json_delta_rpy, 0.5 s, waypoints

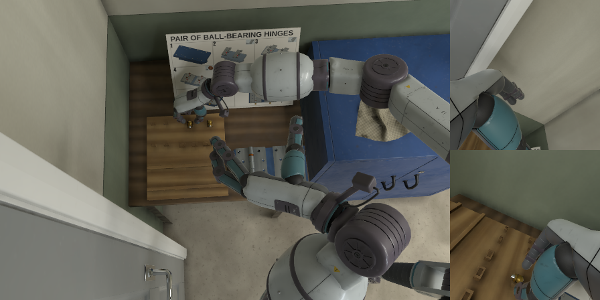R 868 -364 53, 0 14 -99, 96 26 4, 15, tips 22 33 153, 23 81 155, 8 54 93. L 615 -146 707, 43 -82 -37, -85 -51 14, 119, tips 21 14 152, 30 -130 154, 6 -130 154. Base. Camera 602 88 1385, 8 -27 -96, -96 -29 0

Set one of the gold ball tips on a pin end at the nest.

{"right": {"position": {"x": -1.6, "y": 6.1, "z": -17.5}, "rotation": {"roll": 0.5, "pitch": 0.1, "yaw": -0.5}, "thumb": {"thumb_x": 0.0, "thumb_y": 1.0, "thumb_z": 0.0}, "index": {"index_x": 0.0, "index_y": 1.0, "index_z": 0.0}, "middle": {"middle_x": 0.0, "middle_y": 0.0, "middle_z": 0.1}}, "left": {"position": {"x": 0.5, "y": 0.2, "z": -0.1}, "rotation": {"roll": -0.1, "pitch": 0.0, "yaw": 0.1}, "thumb": {"thumb_x": -0.1, "thumb_y": 0.0, "thumb_z": 0.0}, "middle": {"middle_x": -0.1, "middle_y": 0.1, "middle_z": 0.0}}, "base": {"forward": 0.0, "left": -0.1, "turn_left": 0.0}}
